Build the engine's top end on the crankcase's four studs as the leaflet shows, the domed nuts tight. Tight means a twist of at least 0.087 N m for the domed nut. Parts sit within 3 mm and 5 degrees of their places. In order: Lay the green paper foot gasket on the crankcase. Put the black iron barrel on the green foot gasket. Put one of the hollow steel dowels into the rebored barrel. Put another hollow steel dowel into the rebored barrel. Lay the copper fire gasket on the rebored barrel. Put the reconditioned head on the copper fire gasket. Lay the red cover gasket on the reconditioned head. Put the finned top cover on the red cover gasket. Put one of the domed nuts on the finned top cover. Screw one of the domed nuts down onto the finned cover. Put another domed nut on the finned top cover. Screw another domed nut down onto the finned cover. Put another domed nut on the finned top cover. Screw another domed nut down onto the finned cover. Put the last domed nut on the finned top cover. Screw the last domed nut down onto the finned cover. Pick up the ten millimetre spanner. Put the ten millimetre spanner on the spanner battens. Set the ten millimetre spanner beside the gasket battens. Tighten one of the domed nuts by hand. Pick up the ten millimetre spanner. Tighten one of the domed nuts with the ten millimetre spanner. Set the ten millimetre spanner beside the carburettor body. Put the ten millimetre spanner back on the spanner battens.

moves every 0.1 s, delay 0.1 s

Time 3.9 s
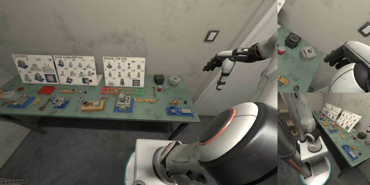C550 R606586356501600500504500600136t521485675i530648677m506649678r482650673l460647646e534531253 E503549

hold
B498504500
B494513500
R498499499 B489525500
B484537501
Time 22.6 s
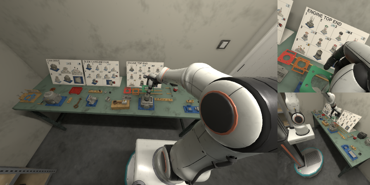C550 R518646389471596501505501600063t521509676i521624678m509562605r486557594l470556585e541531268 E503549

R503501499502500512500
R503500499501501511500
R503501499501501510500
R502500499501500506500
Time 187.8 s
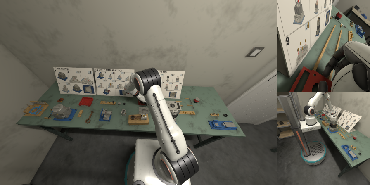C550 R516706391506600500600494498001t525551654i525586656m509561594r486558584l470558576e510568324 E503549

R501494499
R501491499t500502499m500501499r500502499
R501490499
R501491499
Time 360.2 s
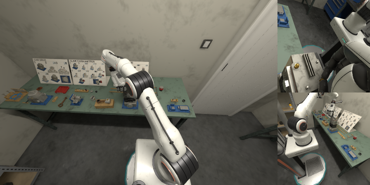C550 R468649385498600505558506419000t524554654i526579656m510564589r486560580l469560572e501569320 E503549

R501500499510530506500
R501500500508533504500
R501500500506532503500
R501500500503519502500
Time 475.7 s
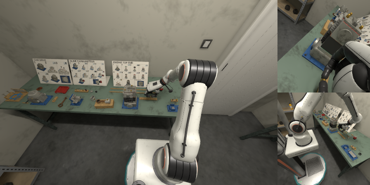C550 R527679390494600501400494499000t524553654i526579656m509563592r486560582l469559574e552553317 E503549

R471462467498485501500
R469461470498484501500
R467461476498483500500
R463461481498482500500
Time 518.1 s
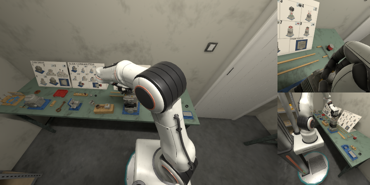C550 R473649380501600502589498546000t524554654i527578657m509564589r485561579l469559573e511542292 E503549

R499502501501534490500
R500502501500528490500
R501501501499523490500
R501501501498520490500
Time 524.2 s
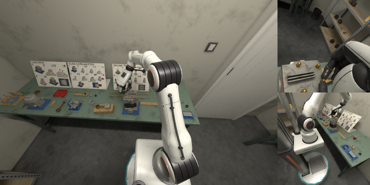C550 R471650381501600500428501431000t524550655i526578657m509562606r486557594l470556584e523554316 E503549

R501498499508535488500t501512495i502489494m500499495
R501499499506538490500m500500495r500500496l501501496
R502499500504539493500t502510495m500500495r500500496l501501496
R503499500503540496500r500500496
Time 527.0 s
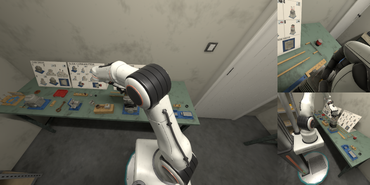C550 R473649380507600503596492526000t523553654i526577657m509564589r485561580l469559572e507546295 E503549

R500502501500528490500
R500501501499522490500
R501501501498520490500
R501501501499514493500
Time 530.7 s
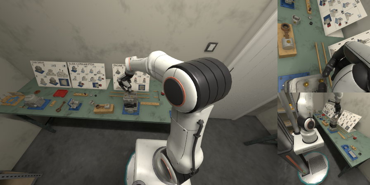C550 R473647381518598487424522562005t524548655i525586657m509561605r486557593l470556585e529536287 E503549

R500499499499466501500
R499499498499462501500
R499499498498460501500
R501499498498461503500
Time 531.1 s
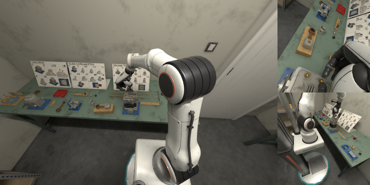C550 R473647382522597498404522515005t524548655i525586657m509561605r486557593l470556585e527539294 E503549

R501499498497462507500
R502500498496461509500
R502504499493461511500
R502508500490463512500
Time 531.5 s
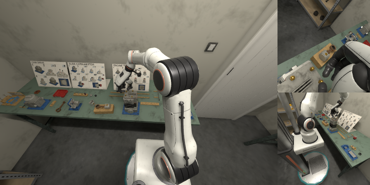C550 R472647381513599508410515458005t524548655i525586657m509561605r486557593l470556585e525544304 E503549

R502508500491474509500
R501504500495489503500
hold
R500498498499500500500
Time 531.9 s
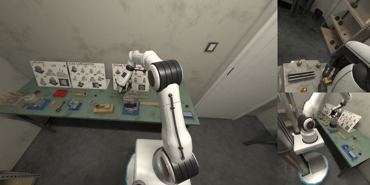C550 R472650381499600500432499427005t524548655i525586657m509561605r486557593l470556585e523553316 E503549

hold
Rt500501500i500498500
R502501499t500505500i500494500
R502502499
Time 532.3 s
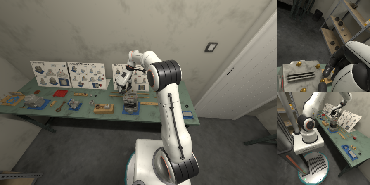C550 R472650381499600499432499427004t524548655i525585657m509561605r486557593l470556585e523554316 E503549

Rt500504500i501494500
R501501499500501499500t500504500i501494500
Ri501494500
Rt500504499i500494499
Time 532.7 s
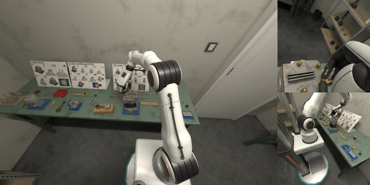C550 R472650381500600499431499428000t524552655i526579658m509562605r486557594l469556585e522554317 E503549

R501501499504510496500t500505499i500499499
R501501499508524491500t501503498i501495497
R501500499508533489500t502507496i502491495m499499496r500500497l501500497
R501500499506537489500t502511494i502486493m500499495r500500496l501501496
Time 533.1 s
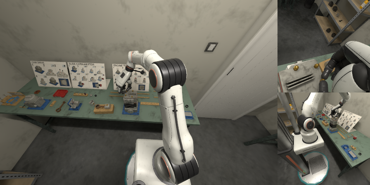C550 R472650382509599505417510446000t524553655i526578657m509562606r486557594l469556585e523550311 E503549

R502500500505538491500t502513494i502487493r500500496
R504500500504540495500m500500495r500500496l501501496
R505500500503541498500m500500495r500500496
R505500500502540500500r500501496l500501497
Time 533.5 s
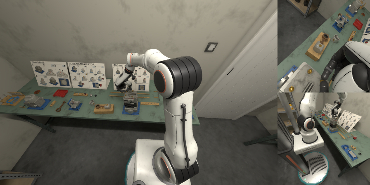C550 R472650382522597499403522501000t522554655i526576657m509562599r486557588l470557580e526542300 E503549

R505500499502538500500m500500496r500501496l500501497
R505500499502536500500m500500496r500501496l500501497
R505500498502533500500
R504501497502530500500m500500496r500501496l500501497
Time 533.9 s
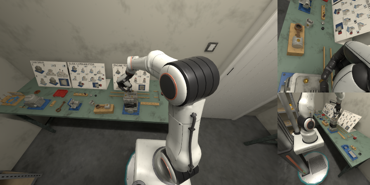C550 R473650382518597487418522553000t521554655i526577657m509562594r486558583l470558576e528537291 E503549

R504501496501529500500
R504501496501529499500m500501497r500502498l500501498
R503501496501529499500
R502501495501529499500m500502498r499502499l500501499
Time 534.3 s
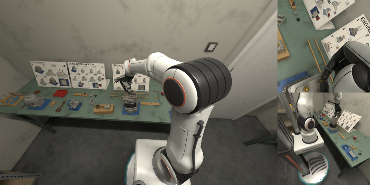C550 R473650382511598481449521583000t521554655i526576656m509562590r486560580l470559573e529535285 E503549

R502501495500528499500
R502501495500528499500
R502501495500530499500
R502501495500533499500
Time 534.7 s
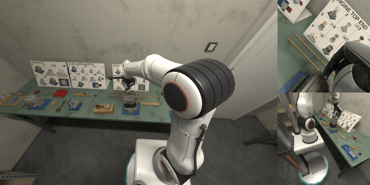C550 R474649381501598479488521597000t521554655i526576656m509564589r485561579l470560572e528535283 E503549

R501501495501534498500
R500501495504534497500
R499501494507533495500
R498502495509533493500
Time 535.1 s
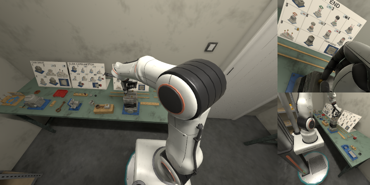C550 R474649381492598484538518591000t520554655i526576656m509564589r485561579l469560572e525535283 E503549

R496502496509538491500
R495502497509543490500
R495503498507543490500
R495503500504537491500
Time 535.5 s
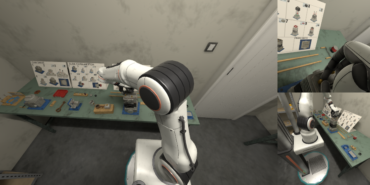C550 R474650380499600501584500555000t518556654i527575656m509564588r485561579l469560572e515539288 E503549

R495503501501523494500
hold
R498502502499501500500
hold
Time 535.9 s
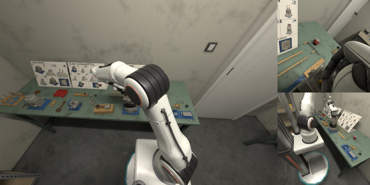C550 R474650380506600503596493529000t518558652i527574656m509564588r485561579l469560572e505546296 E503549

Rm500500501l500499500
Rt507503499i501495497m500500503r500499502l500499502
Rt505495501i499505500m500498510r500498506l501498505
Rt504489503i498512501m500500510r501495510l502496509
Rt504487503i498513501m499499512r500497511l501497509
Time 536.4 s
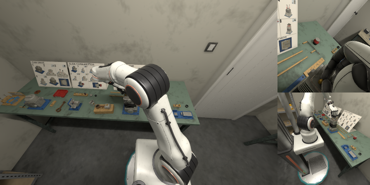C550 R474650380506600502596494529000t518558652i527575655m509563592r485560582l469558574e506546296 E503549

Rt506488504
R500500500t504495501m499499506r500500505l500500504
Rm500500503
R501499499t502500500i500499500r500500501
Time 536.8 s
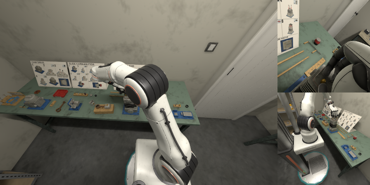C550 R473650380506600502595494529009t523545654i525588657m509562604r486557593l469555584e506547296 E503549

R501493499
R502488499t500501500
R501490499
hold
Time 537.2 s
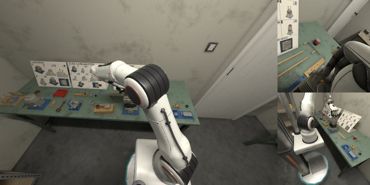C550 R473648380506600502595494529008t525545655i525588657m509562605r486557594l470555585e506546296 E503549

hold
R501499499
R502497499t500497500i499503500
R503487501
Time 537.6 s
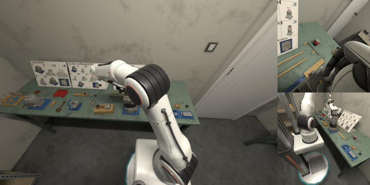C550 R473647380506600502595494529008t525545655i525588657m509562605r486557594l470555585e506546296 E503549

R507478505500501500500
R520480516500503499500
R533489527500506499500
R542500533500508499500
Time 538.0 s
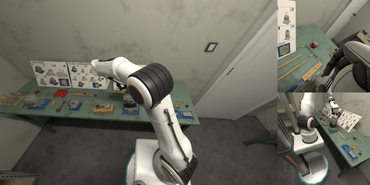C550 R477640384507600502596493527013t524543655i524591657m509562606r486557594l470555585e508545296 E503549

R546510531500508499500
R547517527501507499500
R547521525501507499500
R546524521501508499500
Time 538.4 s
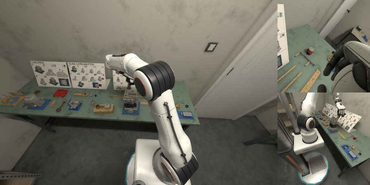C550 R496644397508600501598492516013t524543655i524591657m509562606r486557594l470555585e512548304 E503549

R546528518501507499500
R546530515501506500500
R546532512501507500500
R544534510501507500500
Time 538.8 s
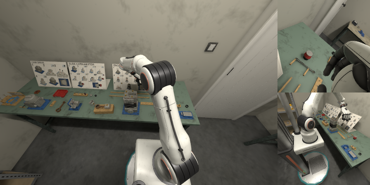C550 R515656406508600500600492506013t524543655i524591657m509562606r486557594l470555585e517553313 E503549

R543536508501506500500
R542537505501506500500
R542539503501506500500
R540541502501506500500
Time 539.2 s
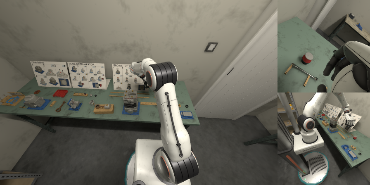C550 R533671410507600499600493496013t524543655i524591657m509562606r486557594l470555585e522559321 E503549

R538543500501505500500
R534543499501505500500
R530541497501505500500
R522534497501503500500
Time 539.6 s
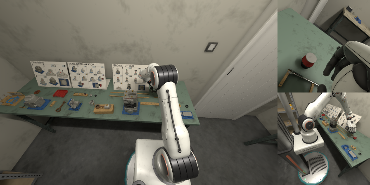C550 R550690411507600499599493487013t524543655i524591657m509562606r486557594l470555585e528567330 E503549

R514524498501502500500
R507512499
hold
hold
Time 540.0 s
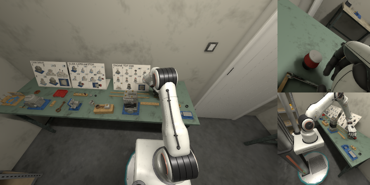C550 R556702411506600499598494483013t524543655i524591657m509562606r486557594l470555585e530573334 E503549

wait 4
R500499499
hold
hold
hold
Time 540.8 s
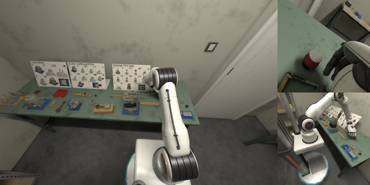C550 R556701411507600499598493483013t524543655i524591657m509562606r486557594l470555585e530573334 E503549

R501505502500500501500
R501511505
R502513505
R501510503
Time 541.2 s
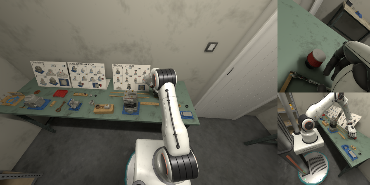C550 R556705413506600499598494483013t524543655i524591657m509562606r486557594l470555585e530575335 E503549

R501508500
R500507499
hold
hold
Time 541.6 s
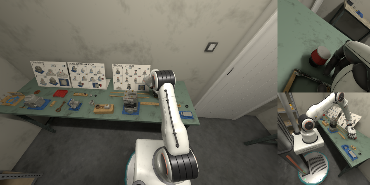C550 R556708413506600499598494483012t524543654i524591657m509562606r486557594l470555585e530578337 E503549

R501500499
hold
Rt500504501i500497500
Rt500506501i501495500
Ri501495500
Rt500503500i501495500
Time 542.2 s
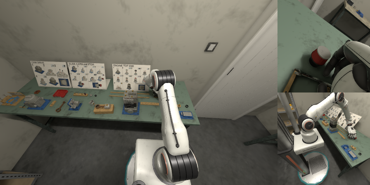C550 R556708413506600499598494483007t524547655i525588657m509562605r486557594l470555585e531578337 E503549

Rt500502500i500495500
Ri500495500
Rt500502500i500495500
Rt500503500i501495500
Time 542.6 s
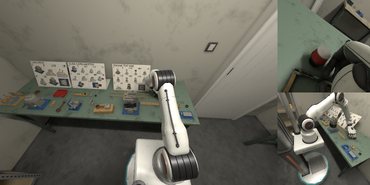C550 R557708413506600499598494483001t524550655i526582657m509562605r486557594l470555585e530578337 E503549

Rt500504500i501495500
Rt500504500i500495500
Rt500500499i500499499
Rt500501498i500497498m500500498r500501498l500500498
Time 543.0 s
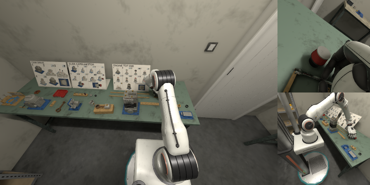C550 R557708414506600499598494483000t524552655i526578657m509562605r486557594l470555585e530578337 E503549

Rt501502498m500499495r500500496l501501496
Rt501504499i501496499r500500496
Rm500500495r500500496l501501496
Rm500500495r500500496l501501497
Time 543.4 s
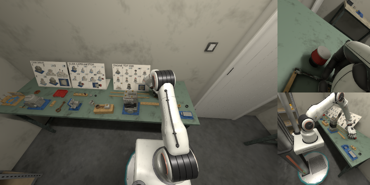C550 R557708413506600499598494483000t524552654i526578656m509561601r486557590l470556581e530579337 E503549

Rr500500496l501501497
Rm500500496r500501496l500501497
R501500499500501500500i500497498m500500496r500501496l500501497
R501499499500502500500
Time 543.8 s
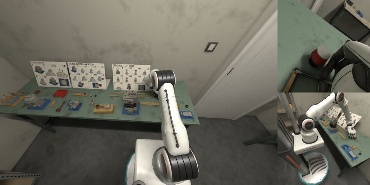C550 R557708413506600499598494483000t524553654i527578657m509561595r486557585l470558577e530578337 E503549

R502499499500504500500m500501497r500501497l500501498
R502499499500505500500
R502500499500506500500i500497499m500502499r499502498
R503499499500506500500r499502499l500500499
